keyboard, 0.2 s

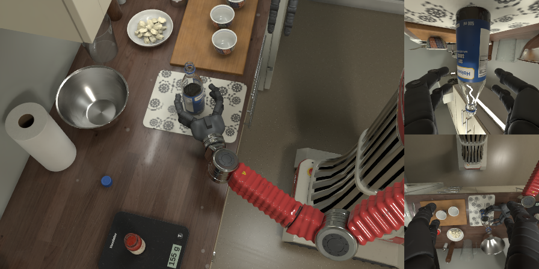R 153 731 672, 0 100 0, -25 0 -97, 126, tips 18 -74 147, 18 74 147, -18 74 147, -18 -74 147. L -69 1024 605, -31 8 95, -95 0 -31, 83, tips 18 50 146, 18 -49 147, -18 -49 147, -18 49 146. Camera 1152, -4 90 43, 100 5 0

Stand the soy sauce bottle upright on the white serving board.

L> d8 r10 s24 z4 thumb 0 3 0 index 0 -1 -2 middle 0 -1 -2 ring 0 1 0
